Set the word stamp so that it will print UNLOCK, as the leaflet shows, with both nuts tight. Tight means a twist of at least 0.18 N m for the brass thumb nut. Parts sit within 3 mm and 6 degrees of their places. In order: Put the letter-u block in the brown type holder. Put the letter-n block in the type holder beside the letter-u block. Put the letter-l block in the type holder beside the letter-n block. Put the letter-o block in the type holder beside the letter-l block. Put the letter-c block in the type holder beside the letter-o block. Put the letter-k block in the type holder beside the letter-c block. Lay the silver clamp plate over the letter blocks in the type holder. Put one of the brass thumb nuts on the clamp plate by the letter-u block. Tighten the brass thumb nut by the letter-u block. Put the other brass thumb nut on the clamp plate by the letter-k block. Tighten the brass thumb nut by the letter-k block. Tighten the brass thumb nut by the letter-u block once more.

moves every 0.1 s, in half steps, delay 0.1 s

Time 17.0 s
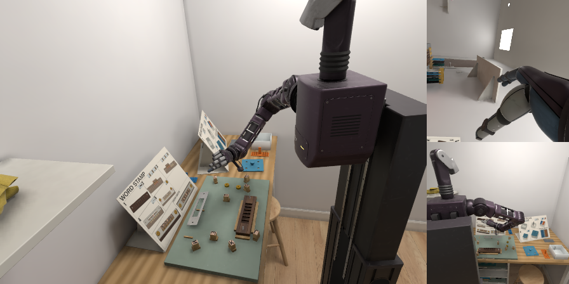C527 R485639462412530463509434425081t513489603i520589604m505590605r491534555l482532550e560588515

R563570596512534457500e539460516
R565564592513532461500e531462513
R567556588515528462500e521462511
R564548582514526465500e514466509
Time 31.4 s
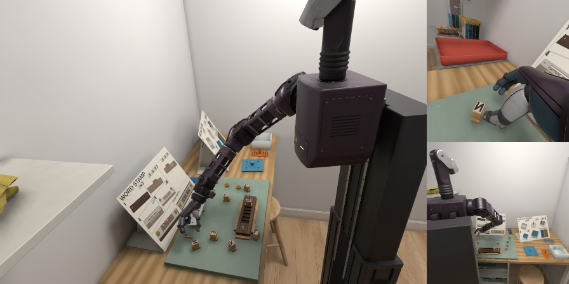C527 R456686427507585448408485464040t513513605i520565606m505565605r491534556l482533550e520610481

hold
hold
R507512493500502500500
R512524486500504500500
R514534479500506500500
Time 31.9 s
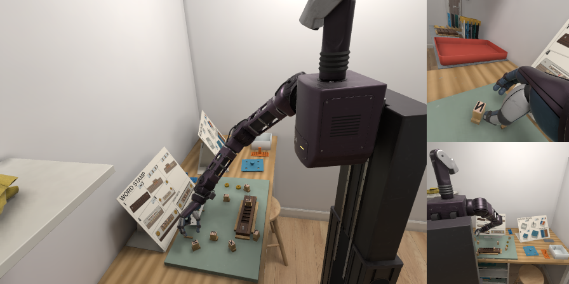C527 R457687426506585448408485465040t513513605i520565606m505565605r491534556l482533550e521612479

R514540477
R511534479
R509524483
R505512490
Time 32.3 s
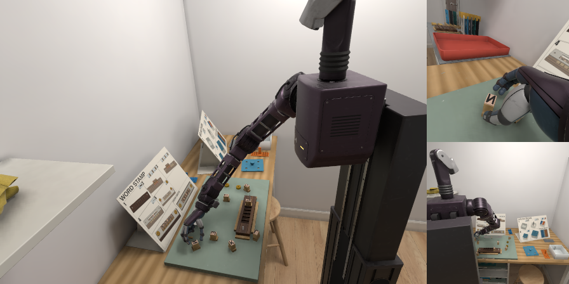C527 R459694422505585448407485467040t513513605i520565606m505565605r491534556l482533550e523617473

hold
hold
hold
Rt500505500i500495500m500495500
hold
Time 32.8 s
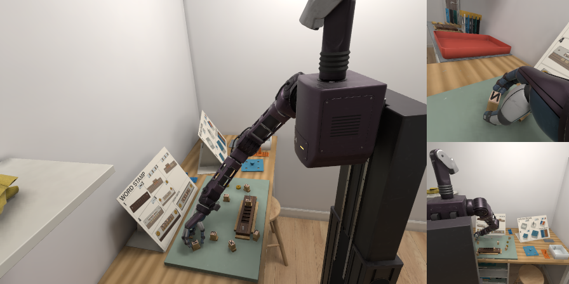C527 R460696421505585448407485467040t513513605i520565606m505565605r491534556l482533550e523618472

Rt500505500i500495500
Rt500505500i500494500m500495500
Rt500504500i500494500m500495500
Rt500504500i500494500
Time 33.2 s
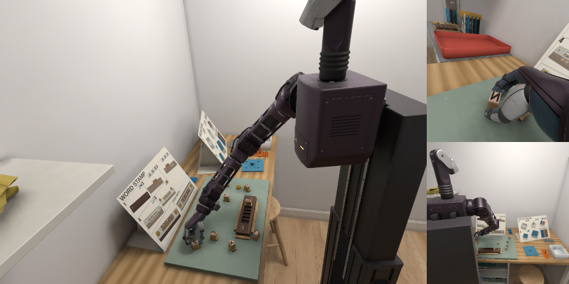C527 R460696421505585448407485467027t513519605i520558606m505559605r491534556l482533550e523618472

Rt500505500i500494500m500495500
R501498499t500501500i500498500m500495500
R501492499t500502499i500498499m501500500
R503482500t500509497i499495498m500498498r500500499
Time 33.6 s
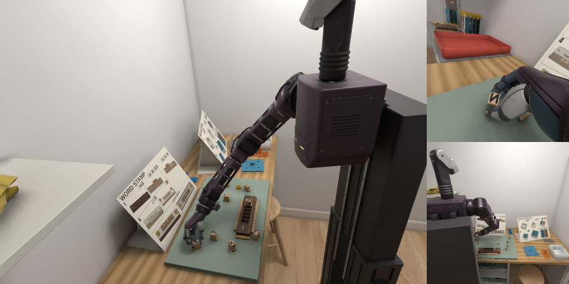C527 R460695421505585448407485467022t513520605i520554606m505555606r491534556l482533550e523617473

R510468505500504500500t501517495i499492497m500496497r500500497l501500498
R516458512500508500500t502520494i499491497m499492497
R536452524500512500500t502518495i499490497
R552454536500516500500r500500498l501500498
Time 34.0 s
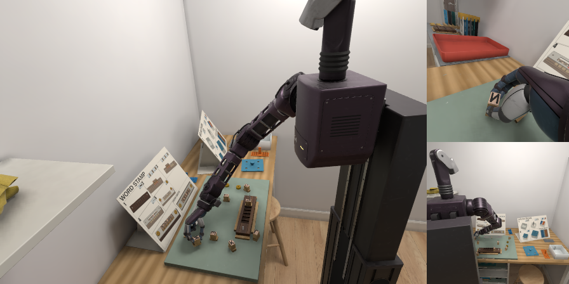C527 R462689423503585448406485470019t512522604i520553605m505555605r491533553l482533548e525612484

R573464550500522500500r500500498
R584476559499528501500r500500498l500500498
R593486567499532501500
R598494573500534500500r500500498l500500498
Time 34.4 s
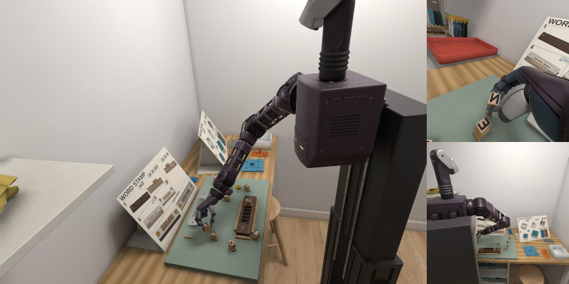C527 R476682434494585448402485487019t512522604i520553605m505555605r492533551l482533546e544610498

R600500574500534500500
R600502574500534500500e639494517
R598504573500534500500t503518494r500501498l500501499e637490505
R596506570500534500500e634490489
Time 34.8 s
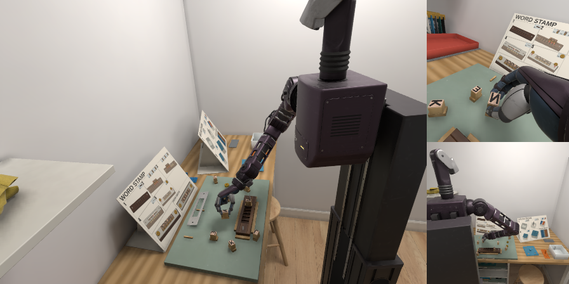C527 R496681449482585451402485510019t512522604i520553605m505555605r492533550l482533545e572608503

R586514562500530500500e626494472
R575518556500526500500e614502456
R559524544500522500500t502518495m500493497r500501499l500501499e593510448
R542524532500516500500e573516444
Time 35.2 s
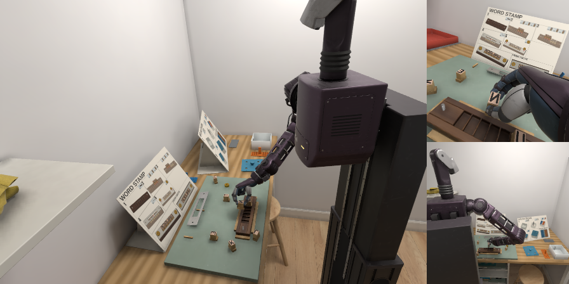C527 R512683462473585455406485529019t513522604i520553605m505555605r492534548l482534544e594608496

R526520520503510500500e549518450
R515514511501506499500
R507508505
hold
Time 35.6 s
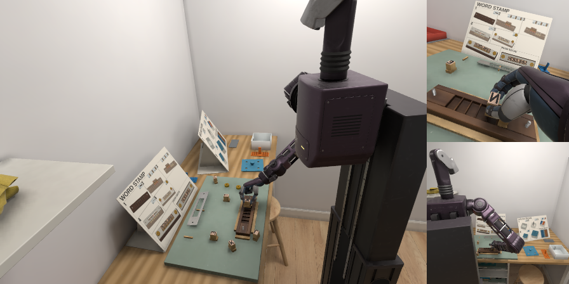C527 R518687466470585457408485535019t513522604i520553605m505555605r492535547l482535543e601610488

hold
hold
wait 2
R496500498
hold
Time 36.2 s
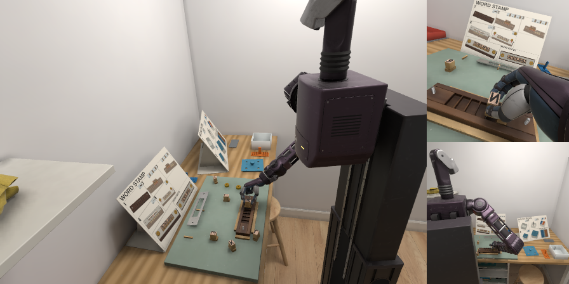C527 R518687466470585457408485535019t513522604i520553605m505555605r492535547l482535543e601611488

R496500498
hold
hold
hold
R494502500498502491500
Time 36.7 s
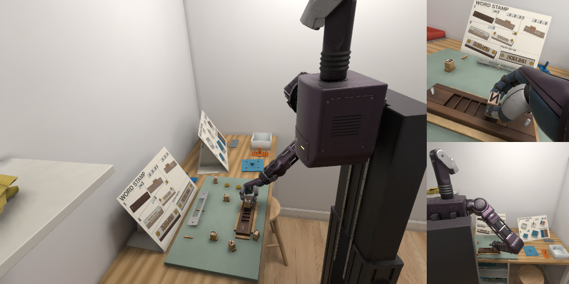C527 R517687466470585457408485535019t513522604i520553605m505555605r492535547l482535543e601611488

R496506504498504483500
R498512510499504484500
R498516504
R500514497
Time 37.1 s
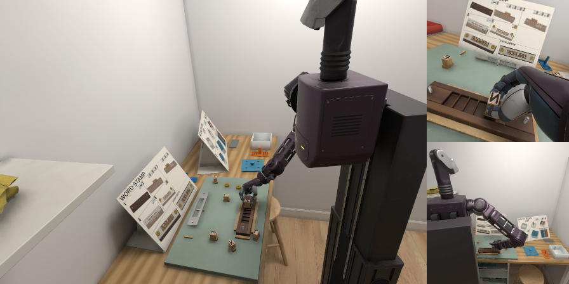C527 R517689467476587457408493538019t513522604i520553605m505555605r492535547l482535543e592607498

R502512496
R500512497
R497510500
hold
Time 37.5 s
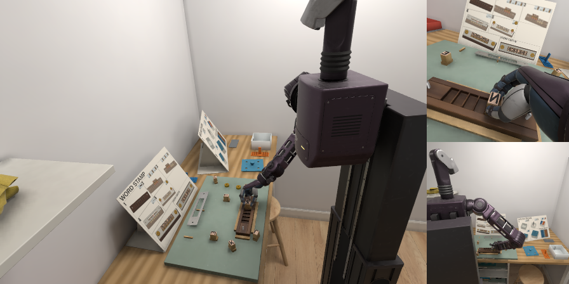C527 R518692467476587457408493538019t513522604i520553605m505555605r492535547l482535543e593609495

R499502499
hold
hold
Rt501514496i499492498m500495498r500501500
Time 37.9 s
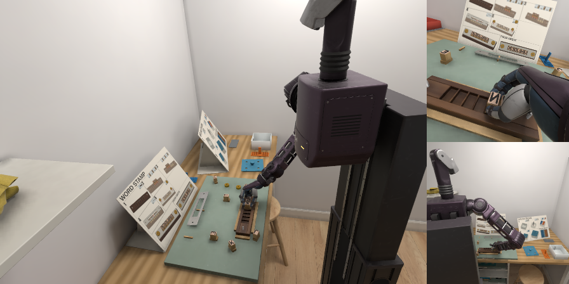C527 R517692467476587457408493538019t513522604i520553605m505555605r492535547l482535543e593609495

Rt500505499i500497499m500498499
Rt500499500i500501500m500501500r500499500
R497498497500498500500t500497500i500503500m500503500r500499500
R499490496501498499500t500495500i500505500m500505500
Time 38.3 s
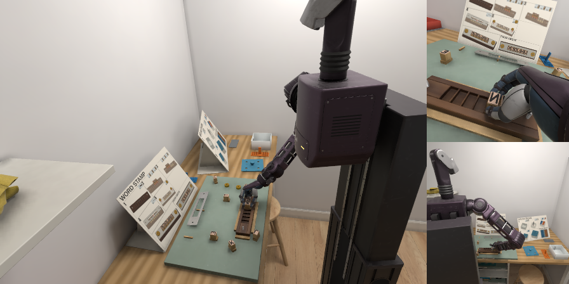C527 R517692467476587456407493537023t513520605i520555606m505556605r492535548l482535543e593609495

R498480491503496500500t500490500i500512500m500510500r500499503l500500501
R497468481510486499500t500493500i500510500m500508501l500498504
R499460469516474499500t500496500i499506500r499501505l500499504
R501460450526460498500m500501500r500500505l500499502
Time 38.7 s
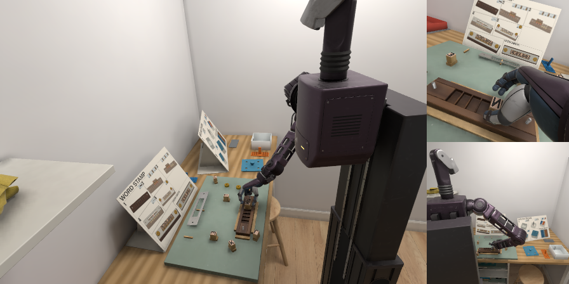C527 R517687464480590460404491528040t513513605i520566606m505565605r492534551l482533546e587603503

R503466435535446500500l500500501
R505478425541436503500l500500501
R507490421542432508500r500500502
R508496420540428515500l501500501
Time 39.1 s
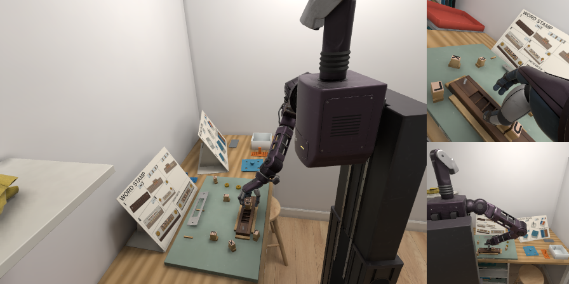C527 R519682450491598480402488484040t513513605i520566606m505565605r492534555l481533547e574601508

R510498418539428519500l501499503
R509502421536430524500
R509506421533432527500e461532478
R509512432526438525500
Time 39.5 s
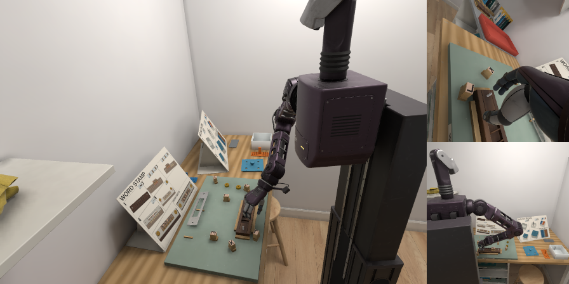C527 R521683435480598499425484436040t513513605i520566606m505565605r492534556l482532550e567608504

R507516445519448524500
R505514461512462516500
R504512475507478510500
R502506487504490504500
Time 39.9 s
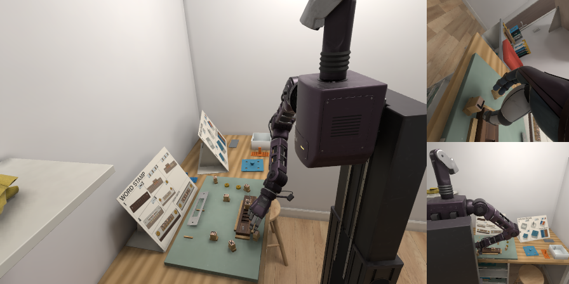C527 R522685427467594502448483416040t513513605i520566606m505565605r492534556l482532550e563612500

R500504494501496501500
R499500499
hold
hold
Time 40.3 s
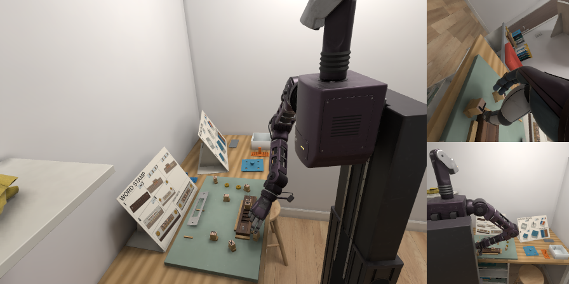C527 R522686426466594502449484415040t513513605i520566606m505565605r492534556l482532550e563612500

hold
hold
R500500497
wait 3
R500512500
R499524501
R499536501
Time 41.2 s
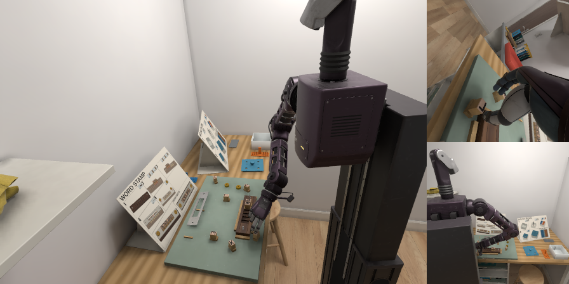C527 R522687426466594502450483415040t513513605i520566606m505565605r492534556l482532550e564613499

R496542501
R497536500
R497526500
hold
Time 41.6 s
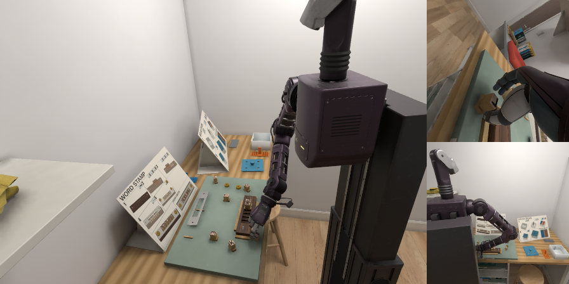C527 R521695427466594502450483415040t513513605i520566606m505565605r492534556l482532550e566616496

R499504499
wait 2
Rt500505500i500495500m500495500
hold
Rt500505500i500494500
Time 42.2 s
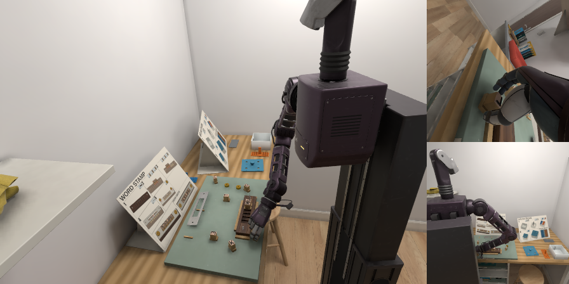C527 R521696427466594502449484415036t513515605i520563606m505563605r492534556l482532550e566617495

Rt500505500i500494500m500495500
Rt500504500i500494500m500496500
Rt500504500i500494500m500496500
Rt500505500i500494500m500495500
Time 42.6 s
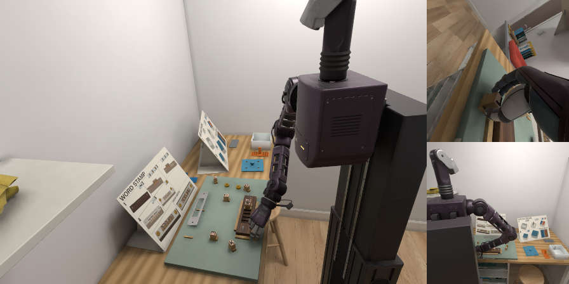C527 R521696427466594502449484415024t513520605i520556606m505557605r492534556l482532550e566617495

R499498499i500494500
R499490499t500501499i500498499m501500500
R499480501500504500500t500509498i500495498m500498499r500500499l500501499
R497468511500514500500t501516495i499493497m500495497r500500497l500500498
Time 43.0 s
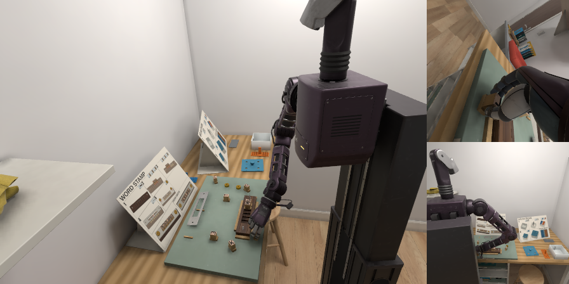C527 R521694427466594502449483415022t513520605i520553606m505556605r492534556l482532550e565616496

R495458524500528500500t502520494i499491497m499492497l501500498
R492458539500548500500l501500498e528482515
R492464553500566500500i498490497r500500498l501500498e536490507
R487476563501578501500m500492497r500500498e540500496
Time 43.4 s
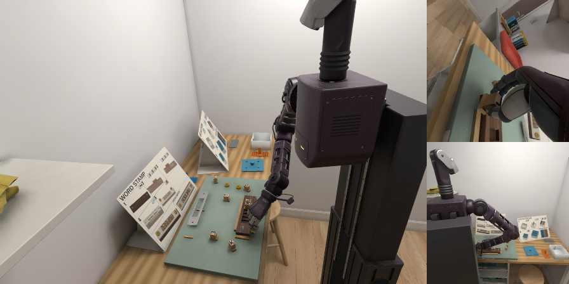C527 R520686434468594510430483431019t513522604i520553605m505555605r492534553l483533548e570612499

R485488570501582501500r500500498l500500498
R484500571501584501500
R485506570500582500500r500500498l500500498
R487510560501574499500
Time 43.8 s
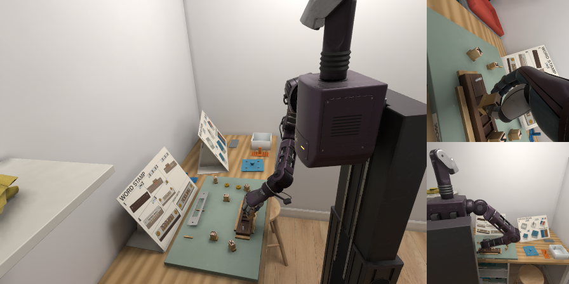C527 R518684449478594525403483480019t513522604i520553605m505555605r492534551l483533546e577615495

R489512550503562500500e527528459
R491512535503544500500r500501498l500501499e529524460
R496510522501528501500e521518470
R498506510501514501500e511510485
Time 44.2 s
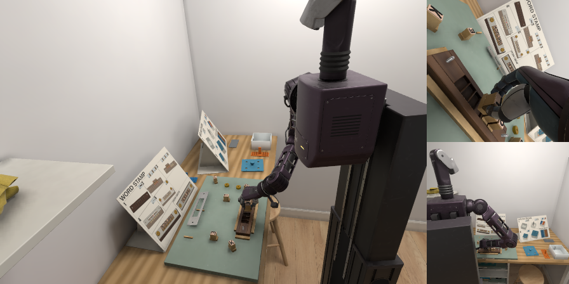C527 R516686459490594532403484518019t513522604i520553605m505555605r492534549l482533544e582620488

Re505504493
Rt503518495r499501499l500501499
hold
hold
